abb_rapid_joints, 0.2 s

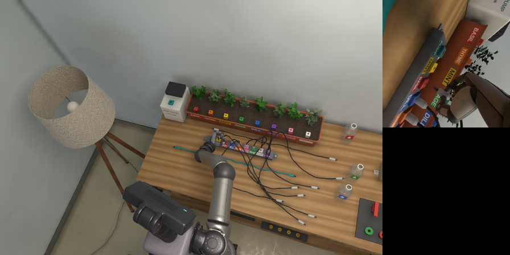R joints 92 -6 36 70 33 67 -118, 633 -20 880, 51 -74 -44, 83 56 0, 1, tips 15 29 90, 15 48 91, 6 37 53, -8 36 46. Torso joints 820. Base. Camera -33 -305 2460, 38 27 -89, 33 -93 -15
MoveAbsJ [92.1,-5.6,35.9,70.2,32.9,66.9,-118.2], vmax, fine, tool0;
g_MoveTo 1.3;
Set_thumb [14.9,28.8,89.7];
Set_index [15.4,48.1,90.9];
Set_middle [5.6,37.4,52.9];
Set_ring [-8.3,35.9,46.3];
Set_torso [819.8];
Set_base [0.0,0.0,0.0];

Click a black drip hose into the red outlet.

MoveAbsJ [91.4,-5.6,35.5,69.0,32.4,66.1,-118.1], vmax, fine, tool0;
g_MoveTo 0.4;
Set_thumb [16.2,42.8,82.2];
Set_index [18.7,34.4,82.5];
Set_base [0.0,-0.1,0.0];
